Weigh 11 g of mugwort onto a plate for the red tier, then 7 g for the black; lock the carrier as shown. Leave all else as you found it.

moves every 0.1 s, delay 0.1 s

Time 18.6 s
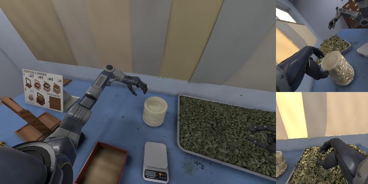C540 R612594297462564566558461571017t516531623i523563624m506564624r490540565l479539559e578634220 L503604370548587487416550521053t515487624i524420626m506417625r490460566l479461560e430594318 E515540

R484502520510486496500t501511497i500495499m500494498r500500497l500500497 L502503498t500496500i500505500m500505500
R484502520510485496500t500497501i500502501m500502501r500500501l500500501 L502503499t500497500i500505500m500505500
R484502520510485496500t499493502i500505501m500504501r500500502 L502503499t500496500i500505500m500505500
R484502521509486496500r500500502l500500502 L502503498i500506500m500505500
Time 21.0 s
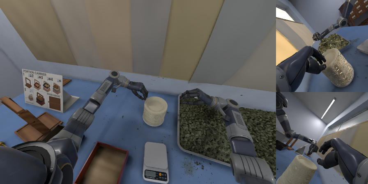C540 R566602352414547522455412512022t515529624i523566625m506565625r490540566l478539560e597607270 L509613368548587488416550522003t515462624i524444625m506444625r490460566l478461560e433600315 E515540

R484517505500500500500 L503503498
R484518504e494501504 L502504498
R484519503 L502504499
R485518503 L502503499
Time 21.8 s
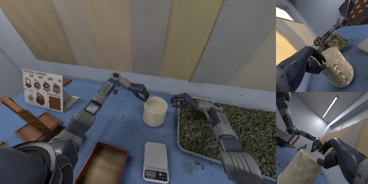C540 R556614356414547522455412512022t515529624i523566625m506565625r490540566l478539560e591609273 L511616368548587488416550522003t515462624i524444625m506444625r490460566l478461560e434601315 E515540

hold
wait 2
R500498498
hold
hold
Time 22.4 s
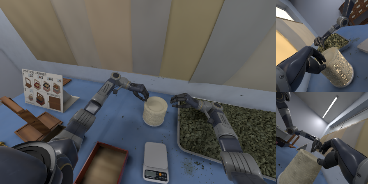C540 R556614356414547522455412512022t515529624i523566625m506565625r490540566l478539560e591609273 L511616368548587488416550522003t515462624i524444625m506444625r490460566l478461560e434601315 E515540

R499499498
hold
R498500499 L499502499
R497501500 L499506499500499500500
R495502500 L500508499
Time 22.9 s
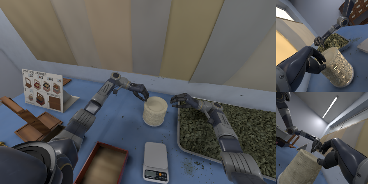C540 R556614356414547522455412512022t515529624i523566625m506565625r490540566l478539560e591609273 L511616368548587488416550522003t515462624i524444625m506444625r490460566l478461560e434601315 E515540

R495502501 L500507499e500499501
R495502501 L500505499
R495501500 L499504499500500500500
R495501499 L500503498
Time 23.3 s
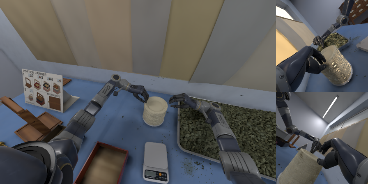C540 R554615357414547522455412512022t515529624i523566625m506565625r490540566l478539560e590609273 L511620368549587488416550521003t515462624i524444625m506444625r490460566l478461560e434602315 E515540

hold
hold
R500499499
hold
hold
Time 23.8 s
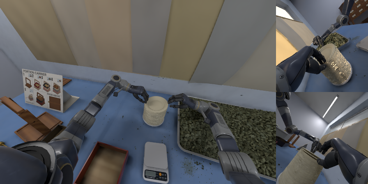C540 R553616357414547522455412512022t515529624i523566625m506565625r490540566l478539560e590610273 L511621368549587488416550521003t515462624i524444625m506444625r490460566l478461560e434602314 E515540

hold
hold
hold
hold
hold
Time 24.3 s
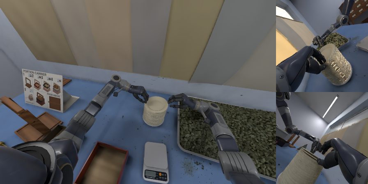C540 R553616357414547522455412512022t515529624i523566625m506565625r490540566l478539560e590610274 L511621368549587488416550521003t515462624i524444625m506444625r490460566l478461560e434602314 E515540

hold
hold
hold
hold
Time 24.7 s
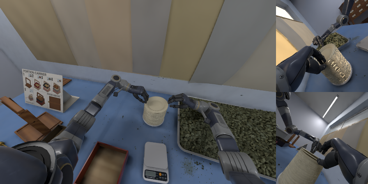C540 R553616357414547522455412512022t515529624i523566625m506565625r490540566l478539560e590610273 L511621368549587488416550521003t515462624i524444625m506444625r490460566l478461560e434602314 E515540

hold
hold
hold
hold
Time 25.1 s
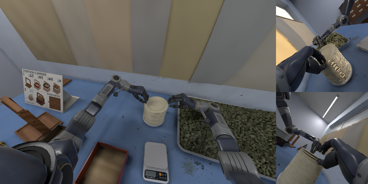C540 R553616357414547522455412512022t515529624i523566625m506565625r490540566l478539560e590610273 L511621368549587488416550521003t515462624i524444625m506444625r490460566l478461560e434602314 E515540

hold
hold
hold
hold
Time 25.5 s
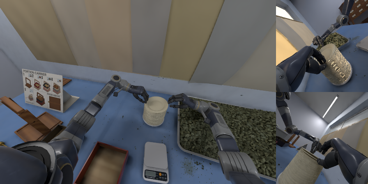C540 R553616357414547522455412512022t515529624i523566625m506565625r490540566l478539560e590610273 L511621368549587488416550521003t515462624i524444625m506444625r490460566l478461560e434602314 E515540

hold
hold
hold
hold
hold
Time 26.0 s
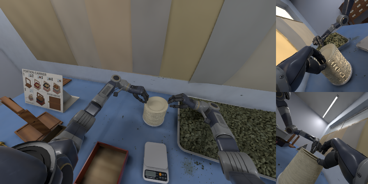C540 R553616357414547522455412512022t515529624i523566625m506565625r490540566l478539560e590610273 L511621368549587488416550521003t515462624i524444625m506444625r490460566l478461560e434602314 E515540

hold
hold
hold
hold
hold
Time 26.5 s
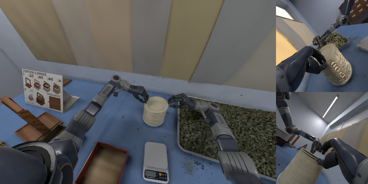C540 R553616357414547522455412512022t515529624i523566625m506565625r490540566l478539560e590610273 L511621368549587488416550521003t515462624i524444625m506444625r490460566l478461560e434602314 E515540

hold
hold
hold
hold
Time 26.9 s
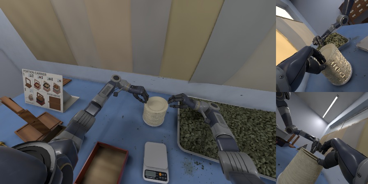C540 R553616357414547522455412512022t515529624i523566625m506565625r490540566l478539560e590610273 L511621368549587488416550521003t515462624i524444625m506444625r490460566l478461560e434602314 E515540

hold
hold
hold
hold
hold
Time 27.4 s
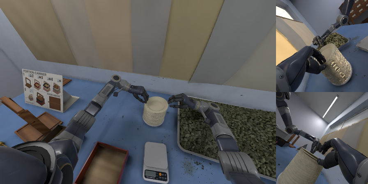C540 R553616357414547522455412512022t515529624i523566625m506565625r490540566l478539560e590610273 L511621368549587488416550521003t515462624i524444625m506444625r490460566l478461560e434602314 E515540

hold
hold
hold
hold
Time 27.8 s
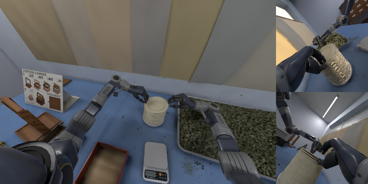C540 R553616357414547522455412512022t515529624i523566625m506565625r490540566l478539560e590610273 L511621368549587488416550521003t515462624i524444625m506444625r490460566l478461560e434602314 E515540

hold
hold
hold
hold
hold
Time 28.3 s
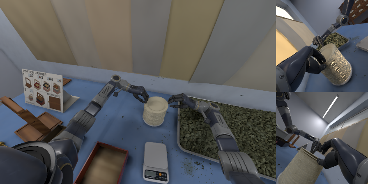C540 R553616357414547522455412512022t515529624i523566625m506565625r490540566l478539560e590610273 L511621368549587488416550521003t515462624i524444625m506444625r490460566l478461560e434602314 E515540

hold
hold
hold
hold
hold
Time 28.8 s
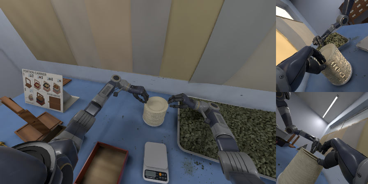C540 R553616357414547522455412512022t515529624i523566625m506565625r490540566l478539560e590610273 L511621368549587488416550521003t515462624i524444625m506444625r490460566l478461560e434602314 E515540

hold
hold
hold
hold
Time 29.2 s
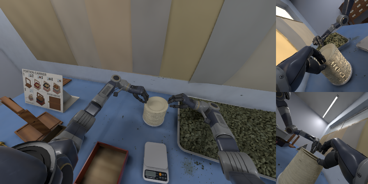C540 R553616357414547522455412512022t515529624i523566625m506565625r490540566l478539560e590610273 L511621368549587488416550521003t515462624i524444625m506444625r490460566l478461560e434602314 E515540

hold
hold
hold
hold
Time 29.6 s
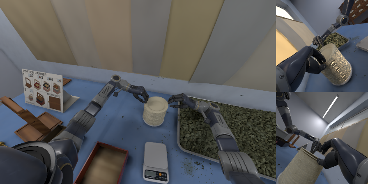C540 R553616357414547522455412512022t515529624i523566625m506565625r490540566l478539560e590610273 L511621368549587488416550521003t515462624i524444625m506444625r490460566l478461560e434602314 E515540

hold
hold
hold
hold
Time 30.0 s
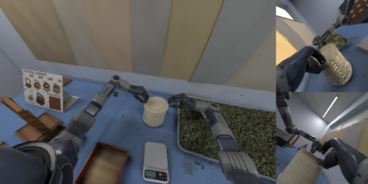C540 R553616357414547522455412512022t515529624i523566625m506565625r490540566l478539560e590610273 L511621368549587488416550521003t515462624i524444625m506444625r490460566l478461560e434602314 E515540

hold
hold
hold
hold
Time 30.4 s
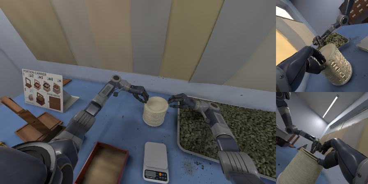C540 R553616357414547522455412512022t515529624i523566625m506565625r490540566l478539560e590610273 L511621368549587488416550521003t515462624i524444625m506444625r490460566l478461560e434602314 E515540

hold
hold
hold
hold
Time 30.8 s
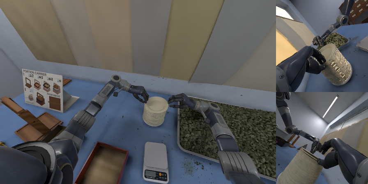C540 R553616357414547522455412512022t515529624i523566625m506565625r490540566l478539560e590610273 L511621368549587488416550521003t515462624i524444625m506444625r490460566l478461560e434602314 E515540

hold
hold
hold
hold
hold
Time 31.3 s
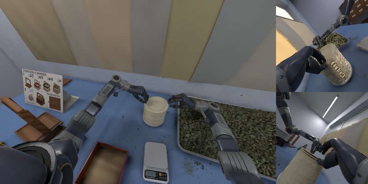C540 R553616357414547522455412512022t515529624i523566625m506565625r490540566l478539560e590610273 L511621368549587488416550521003t515462624i524444625m506444625r490460566l478461560e434602314 E515540

hold
hold
hold
hold
hold
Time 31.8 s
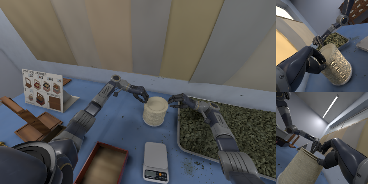C540 R553616357414547522455412512022t515529624i523566625m506565625r490540566l478539560e590610273 L511621368549587488416550521003t515462624i524444625m506444625r490460566l478461560e434602314 E515540

hold
hold
hold
hold
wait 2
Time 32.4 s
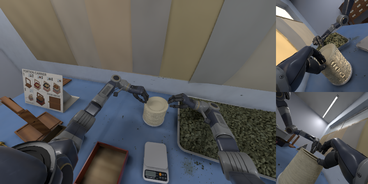C540 R553616357414547522455412512022t515529624i523566625m506565625r490540566l478539560e590610273 L511621368549587488416550521003t515462624i524444625m506444625r490460566l478461560e434602314 E515540

hold
hold
hold
hold
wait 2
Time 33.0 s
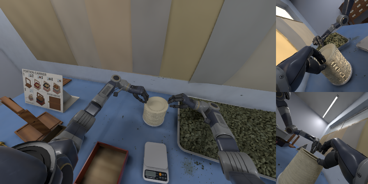C540 R553616357414547522455412512022t515529624i523566625m506565625r490540566l478539560e590610273 L511621368549587488416550521003t515462624i524444625m506444625r490460566l478461560e434602314 E515540

hold
hold
hold
hold
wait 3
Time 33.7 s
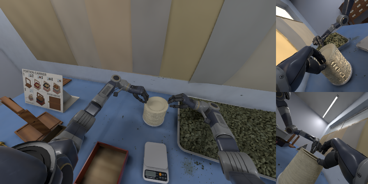C540 R553616357414547522455412512022t515529624i523566625m506565625r490540566l478539560e590610273 L511621368549587488416550521003t515462624i524444625m506444625r490460566l478461560e434602314 E515540

hold
hold
hold
hold
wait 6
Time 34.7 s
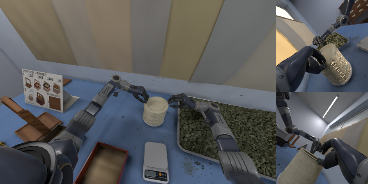C540 R553616357414547522455412512022t515529624i523566625m506565625r490540566l478539560e590610273 L511621368549587488416550521003t515462624i524444625m506444625r490460566l478461560e434602314 E515540

hold
hold
hold
hold
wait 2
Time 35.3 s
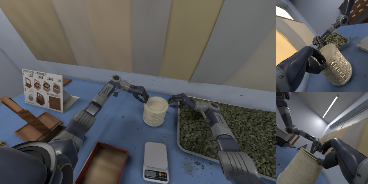C540 R553616357414547522455412512022t515529624i523566625m506565625r490540566l478539560e590610273 L511621368549587488416550521003t515462624i524444625m506444625r490460566l478461560e434602314 E515540

hold
hold
hold
hold
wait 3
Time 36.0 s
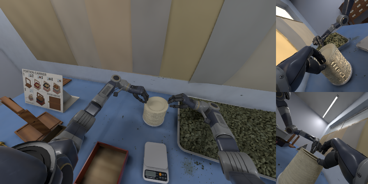C540 R553616357414547522455412512022t515529624i523566625m506565625r490540566l478539560e590610273 L511621368549587488416550521003t515462624i524444625m506444625r490460566l478461560e434602314 E515540

hold
hold
hold
hold
hold
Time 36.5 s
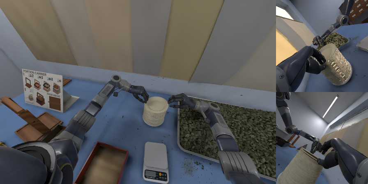C540 R553616357414547522455412512022t515529624i523566625m506565625r490540566l478539560e590610273 L511621368549587488416550521003t515462624i524444625m506444625r490460566l478461560e434602314 E515540

hold
hold
hold
hold
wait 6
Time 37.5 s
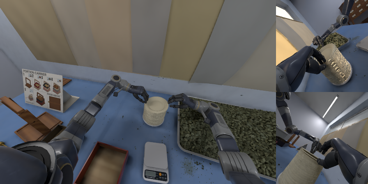C540 R553616357414547522455412512022t515529624i523566625m506565625r490540566l478539560e590610273 L511621368549587488416550521003t515462624i524444625m506444625r490460566l478461560e434602314 E515540

L500500499
hold
hold
hold
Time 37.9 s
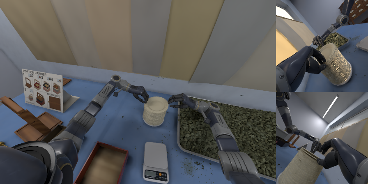C540 R553616357414547522455412512022t515529624i523566625m506565625r490540566l478539560e590610273 L511621368549587488416550521003t515462624i524444625m506444625r490460566l478461560e434602314 E515540

hold
hold
hold
hold
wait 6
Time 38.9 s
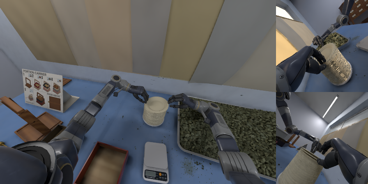C540 R553616357414547522455412512022t515529624i523566625m506565625r490540566l478539560e590610273 L511621368549587488416550521003t515462624i524444625m506444625r490460566l478461560e434602314 E515540

hold
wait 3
R496500500
R493500500
R492499500
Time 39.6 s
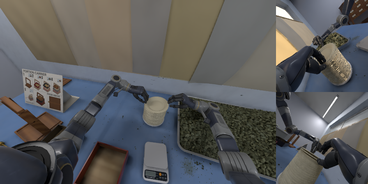C540 R552616357414547522455412512022t515529624i523566625m506565625r490540566l478539560e589610274 L511621368549587488416550521003t515462624i524444625m506444625r490460566l478461560e434602314 E515540

R493498500
R494497500
R494496500 Lm500499501
R493495500
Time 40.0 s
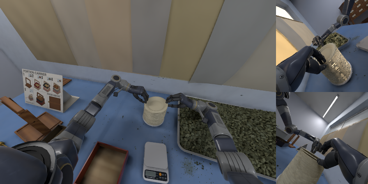C540 R549615358414547522455412512022t515528625i523566625m506565625r490540566l478539560e589610274 L511621368549587488416550521003t515463625i524444625m506445625r490460566l478461560e434602314 E515540

R492496501 Lt500498500
R492497501 L500499498
R491498501t501501500 L501499498t500496499
hold
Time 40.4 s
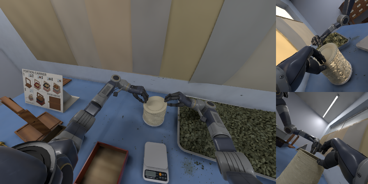C540 R547613359414547522454412512023t514528625i523566625m506565625r490540566l478539560e588611274 L510620368548587488416550521006t515465625i524444625m506444626r490460566l478461560e434602314 E515540

Rt501500500 Lt501495499
R497501499 Lt501494498
hold
Lt502493498
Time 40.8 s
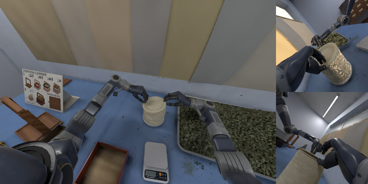C540 R546613359415547522454412512022t515529624i523566625m506565625r490540566l478539560e587611274 L510620368548587488416550521006t514465625i524444625m506444626r490460566l478461560e434602315 E515540

hold
Lt502493498
Rt500499500i500498500m500498500
Ri500495500m500495500
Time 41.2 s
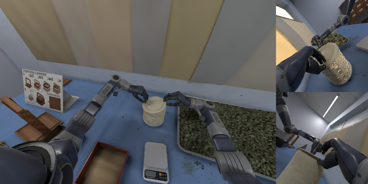C540 R546613359415547522454412512022t515528624i523566625m506565625r490540566l478539560e587611274 L510620368548587488416550521004t515463624i524444625m506444626r490460566l478461560e434602315 E515540

R498501499
R498502498i500495500m500495500
R498502498i500495500m500495500 Lt500494499
R499502499i500495500m500495500
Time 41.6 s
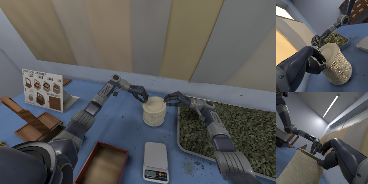C540 R546613359415547522454412512019t515527624i523560625m506560625r490540566l478539560e587611274 L510620368548587488416550520003t516462624i524444625m506444626r490460566l478461560e434602315 E515540

R499502499i500495500m500495500
Ri500495500m500495500 L502501498
R498502498i500494500m500495500
Rt501505499i500499499m500499499 Lt501496499
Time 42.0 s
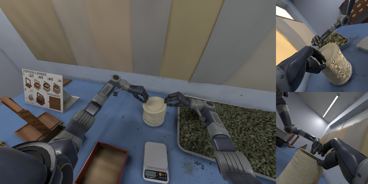C540 R546614359415547522454412512012t515527624i524554626m506554625r490540566l478539560e587611274 L510620368548587488416550520002t515461624i524444625m506444626r490460566l478461560e434602315 E515540

R498502499t501511498i499497498m500498498r500500498l501500498 Lt501497499
Rt502516496i499496497m500497497r500500497l501500497
Rt501515496i499496498m500496497r500500497 Lt500497499
Rr500500497l501500497
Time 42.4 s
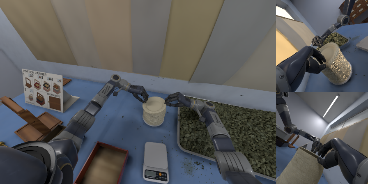C540 R547615359415547522454412512000t515536622i523550624m506550623r490540564l479539558e587611274 L510620368548587488416550520003t515462625i524444625m506444626r490460566l478461560e434602315 E515540

Rt501507498i499496499m500497499r500500497
Rt501500501i500498500m500499501r500500497l500500498 Lt501495498
Rt500498501i500499500m500500501r500501498l500501498
Rt500499500l500501499
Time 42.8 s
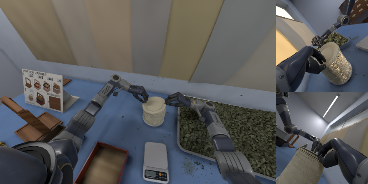C540 R546615359414547522454412512000t515538622i523549624m506549623r490540560l479539555e587611274 L510620368548587488416550521004t515463625i524444625m506444626r490460566l478461560e434602315 E515540

Rt500503500i500498500m500499501r500501500l500501500
Rl500500501
Rm500498500
R498500499i499497499r499500501 L500497498t501494499
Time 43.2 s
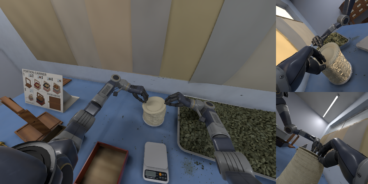C540 R546615359414547522454412512000t515537623i523549625m506548624r490541560l479540554e587611274 L510620368548587488416550521004t515463624i524444625m506444626r490460566l478461560e434602315 E515540

R499499499t501505499m500498499 L496489499
R499495498 L489480501
R501488498501500501500 L478474504t500496499
R503483498501500502500i500499500 L469471507
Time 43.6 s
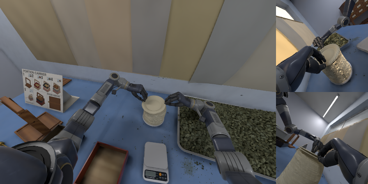C540 R546614359414547522454412512000t515538623i523547624m507548624r490541561l478540555e587611274 L508616368548587488416550521000t516459624i524444625m506444626r490460566l478461560e432600315 E515540

R504480497500500502500t500505498 L464469508t499503501
R504479497500500502500t500506498i499498499m499498499r500501499e505496500 L462469508t499504501e487476507
R503479498501500503500t501507498i499497499l500500499e505495501 L462469508e488473507
R503482498t501508497i499496498m499497498r500501498 L468474507t500503500
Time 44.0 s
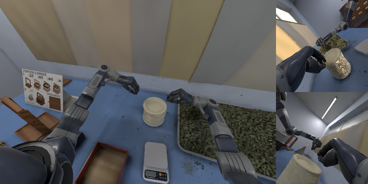C540 R548606358413545522457410511000t515539623i523548625m506548624r490541560l478540555e589610273 L493603372549587488416550521001t515460624i524444625m506444626r490460566l478461560e427593317 E515540

R502491498t501509497m500496498l500501499 L484486503
Rt501507497m500497498r500501498l501501498 Lt500501500
Rt500499500i500501500m500501500r500501497
Rr500500499
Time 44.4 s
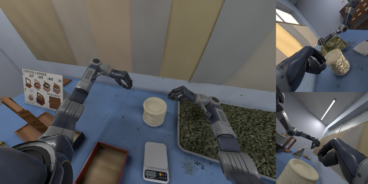C540 R549601358412543522458410511000t515540623i524548624m506548624r490542558l478541553e590610273 L484596375549586488416550521003t515462624i524444625m506444626r490460566l478461560e424587318 E515540

Rr500499501l500499501
Rr500499502l500499502 L500499498
Rt500502500i499498500m500499500r500499502
Rt501508498i499496499m500496499r500500501
